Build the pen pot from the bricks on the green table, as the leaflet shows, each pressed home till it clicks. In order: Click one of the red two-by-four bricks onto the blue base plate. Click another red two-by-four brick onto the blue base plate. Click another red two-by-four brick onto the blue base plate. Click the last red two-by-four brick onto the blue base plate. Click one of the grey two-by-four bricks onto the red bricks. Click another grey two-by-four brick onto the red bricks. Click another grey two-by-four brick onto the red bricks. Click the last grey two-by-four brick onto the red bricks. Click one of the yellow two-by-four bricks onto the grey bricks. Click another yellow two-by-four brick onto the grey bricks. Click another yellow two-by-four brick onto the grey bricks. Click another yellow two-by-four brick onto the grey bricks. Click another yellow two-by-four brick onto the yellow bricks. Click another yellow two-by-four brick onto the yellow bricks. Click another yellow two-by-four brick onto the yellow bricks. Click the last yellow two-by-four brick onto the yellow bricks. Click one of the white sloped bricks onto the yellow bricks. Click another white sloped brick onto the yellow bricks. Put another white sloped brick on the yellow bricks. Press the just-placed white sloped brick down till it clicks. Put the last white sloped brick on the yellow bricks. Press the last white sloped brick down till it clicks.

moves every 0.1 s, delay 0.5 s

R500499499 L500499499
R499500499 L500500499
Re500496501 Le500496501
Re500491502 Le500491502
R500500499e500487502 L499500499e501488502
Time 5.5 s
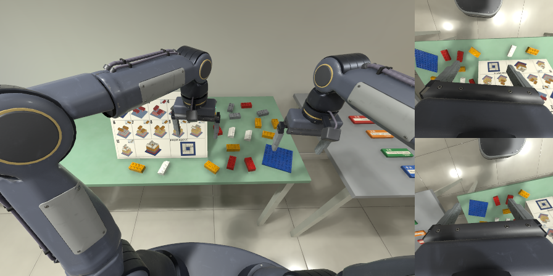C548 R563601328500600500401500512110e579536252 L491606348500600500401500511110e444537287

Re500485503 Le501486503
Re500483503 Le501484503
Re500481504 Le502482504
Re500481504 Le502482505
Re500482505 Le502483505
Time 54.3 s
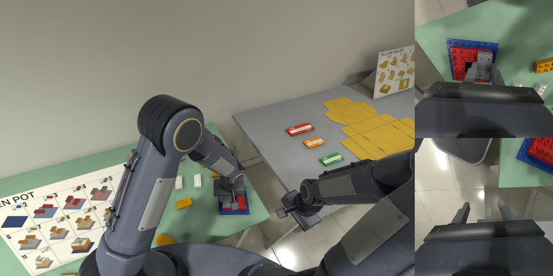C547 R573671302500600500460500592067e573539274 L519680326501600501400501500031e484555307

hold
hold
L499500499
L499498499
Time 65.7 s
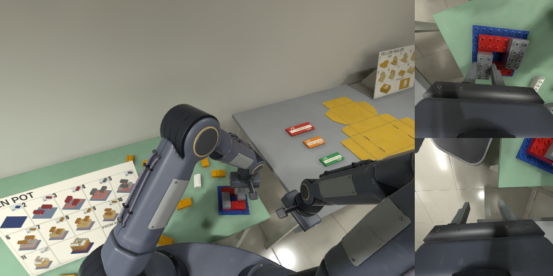C548 R573670301500600500460500592067e572539273 L535680334499600500400499499030e491562309

L499507499
L498510499
L497513498
L497515498
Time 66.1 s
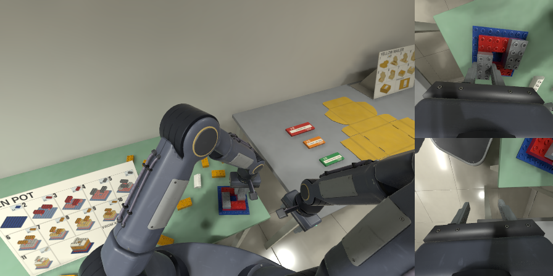C548 R573670301500600500460500592067e572539273 L535681334499600500400499499030e491562309

L497512497
L497511497500500501500
L498506498
L498501499
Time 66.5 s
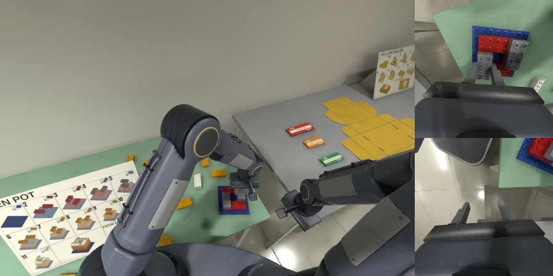C548 R573671302500600500460500592067e573539274 L535682334500600501400500500030e492563310

L499500499
hold
hold
hold
L499500499499500500536
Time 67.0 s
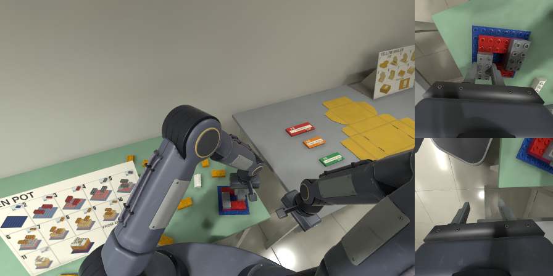C548 R573670302500600500460500592067e572539274 L535682334500600501400500500030e491562309

L499499499
hold
L499499499500500501500
L499497499
L499495499
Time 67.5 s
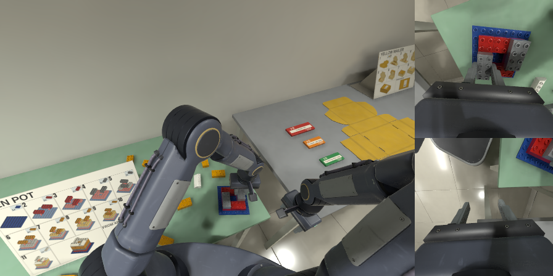C548 R573670301500600500460500592067e572539273 L535682334500600500400500499030e492563309

L499488500
L497481501500502499500
L483480511500508499500
L467482522500515500500
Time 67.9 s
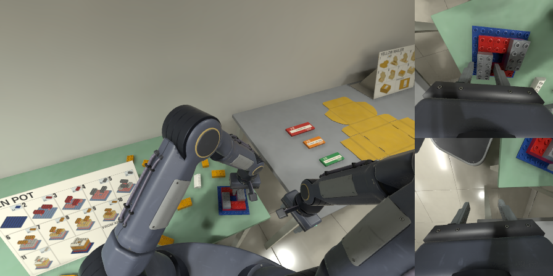C548 R573670301500600500460500592067e572539273 L535681334499600500400499499060e492562309

L456490530500520500500
L452497533500522500500
L451501533500522500500
L452502533500522500500
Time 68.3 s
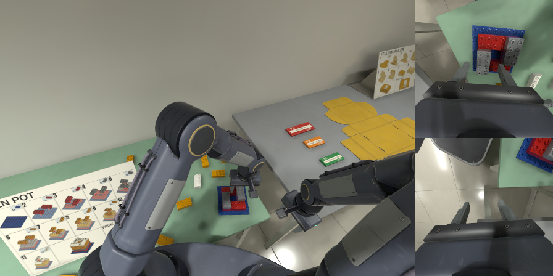C548 R573670302500600500460500592067e572539273 L532675336500600500400500505066e486558309

L452502533500523500500
L451502534500523500500
L451502534500523500500
L452502533500523500500
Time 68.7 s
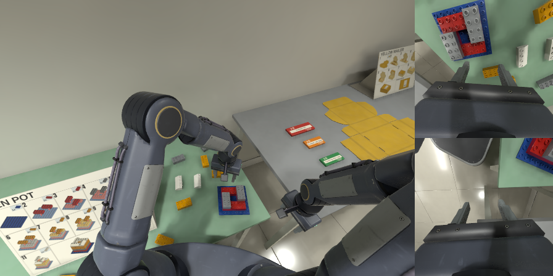C548 R573670301500600500460500592067e573539273 L512673350500600500407500536066e469558316

L451503534501523500500
L452505533501522500500
L459510528500520500500
L466515523500517501500
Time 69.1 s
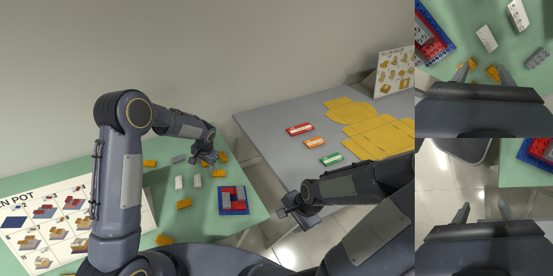C548 R573670301500600500460500592067e573539273 L492674365500600500424500565066e453562323

L479517514501510501500
L491514505501504500500
L497508501
L500502500
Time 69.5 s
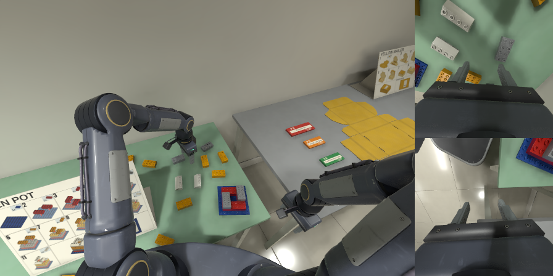C548 R573670301500600500460500592067e573539273 L472676379501600500449501586066e439569327

hold
hold
hold
hold
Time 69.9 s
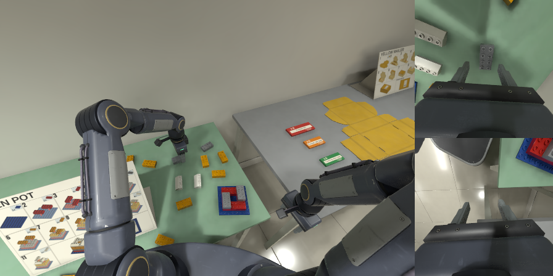C548 R573670301500600500460500592067e573539273 L466682383500600500458500591066e436574330

hold
L501499499
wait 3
L498509501500499500460e497510505
L497518502500498500460
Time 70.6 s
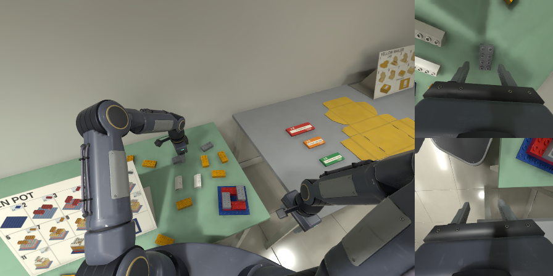C548 R573670301500600500460500592067e573539273 L467682384500600500458500591066e437574330

L497514501500499500460
L499504500
L500499499500500500460
L500499499500500500461
hold
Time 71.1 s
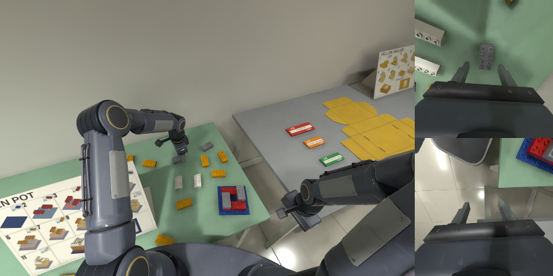C548 R573670301500600500460500592067e573539273 L466685384500600500457500590066e436578332

L500497499
L500489499
L504480497
L517473487500503500500
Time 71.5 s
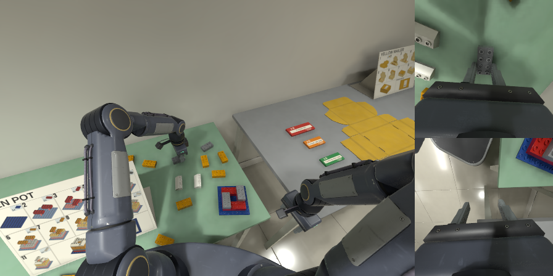C548 R573670301500600500460500592067e573539273 L466688384500600500456500590031e436578332

L531471476500507500500
L542477467500510500500
L545487464500510500500
L548493463500510500500
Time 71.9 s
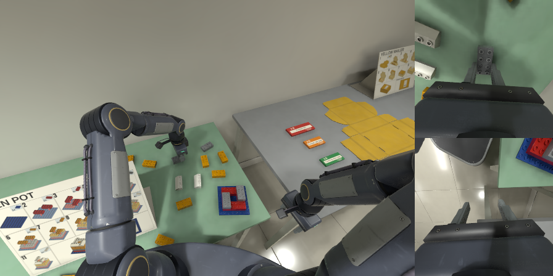C548 R573670301500600500460500592067e573539273 L466685384500600500456500590030e436576330

L548494463499510500500
L548495463499510500500
L548495462500510500500
L547494463500510500500
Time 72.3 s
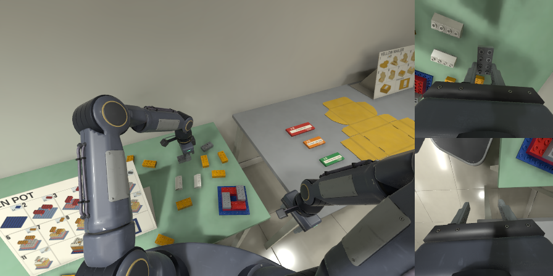C548 R573670301500600500460500592067e573539273 L480675373500600500466500594030e443566325

L547495463500511500500
L544498465500510499500
L538502470500508499500
L525506480500505500500
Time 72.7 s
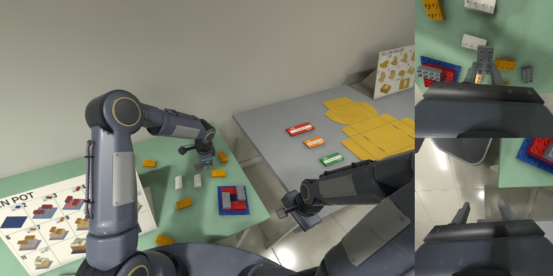C548 R573670301500600500460500592067e573539273 L501672357500600500481500598030e454562323

L513509489500503500500
L505506496
hold
hold
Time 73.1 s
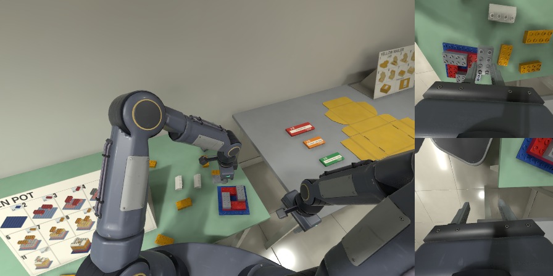C548 R573670301500600500460500592067e572539273 L521671342500600500496500600030e467561320

hold
L499499499
hold
L498499499
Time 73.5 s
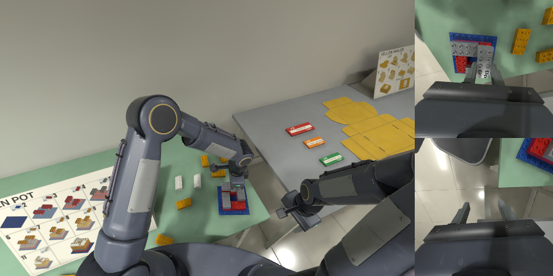C548 R573670301500600500460500592067e572539273 L527674338500600500500500600030e471563320

hold
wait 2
L499504500
L498508501
L498509500
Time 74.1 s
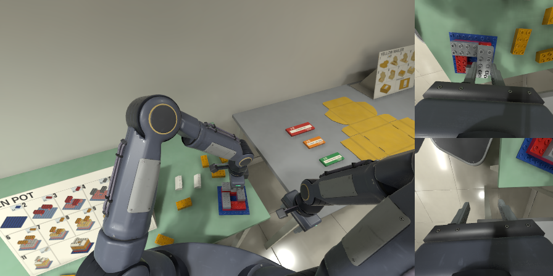C548 R573670301500600500460500592067e572539273 L526674338500600500500500600030e471563320

L499509499
L501508498
L502507497
L501506498
L499506498
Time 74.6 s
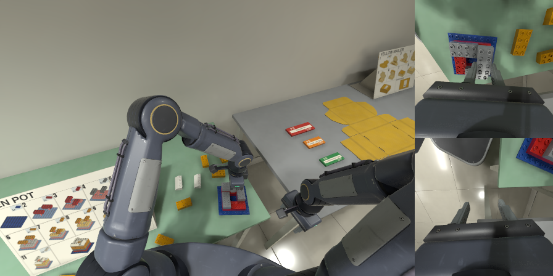C548 R573670301500600500460500592067e572539273 L526676338500600500500500600030e471564321

L499506499
L498509498500500499500
L496512498
L494514497499500497500
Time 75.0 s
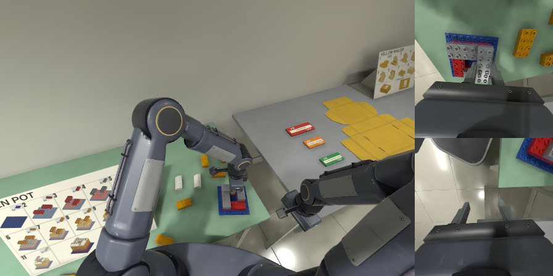C548 R573670301500600500460500592067e572539273 L526680337500600500500500600030e474566322

L493513497499500497500
L492514497499500498500
L492514497499500499500
L493513497499500500500
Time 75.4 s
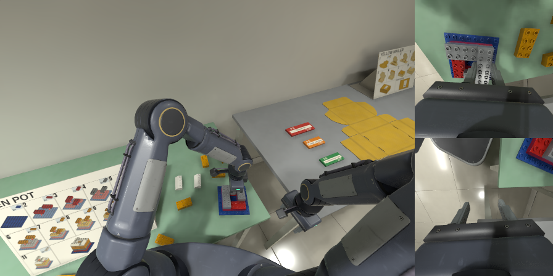C548 R573671302500600500460500592067e573539274 L527681338500600501500499600030e474566323

L495508498
L498502499499500503500
L499501499
hold
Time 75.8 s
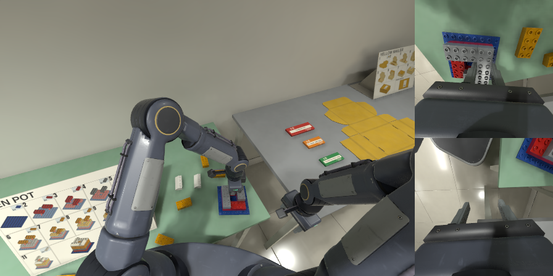C547 R573671302500600500460500592067e572539274 L526682338506600501500499600030e471566323

hold
hold
L499500499500499501536
hold
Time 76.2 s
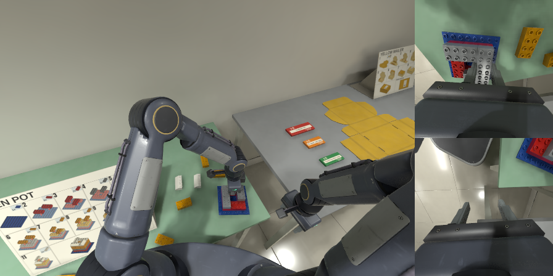C548 R573670302500600500460500592067e572539273 L527681338506600500500500600030e471566323

hold
L498499499
L499498499e497502502
L499495499
L499486500500500502500
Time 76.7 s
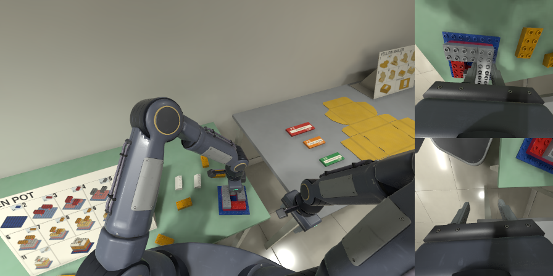C548 R573670301500600500460500592067e573539273 L527681337505600500499500600030e472566323

L497477504500499502500
L488479523500493502500
L477486544500487501500
L472494556499484500500
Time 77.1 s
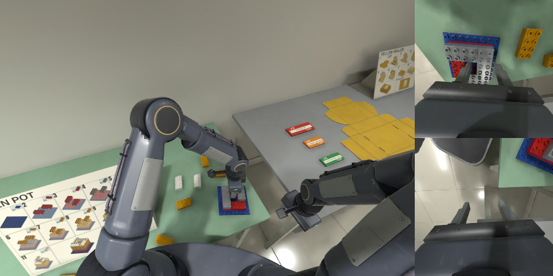C548 R573670301500600500460500592067e572538273 L526681337505600500499500600066e471566323

L470500558499483500500
L469503559500482501500
L471503559501482501500
L471503559501482501500
